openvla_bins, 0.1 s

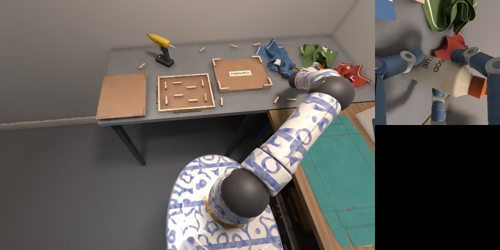R 657 -259 900, 73 -26 63, 61 -18 -77, 41, tips 0 -28 146, 23 14 145, -27 17 146. Base. Head -6 60. Camera 702, 0 -50 -87

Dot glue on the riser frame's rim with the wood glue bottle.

128 128 128 128 128 128 76 128 128 128 129 129 128 126 128 128 128 128 128 128 128
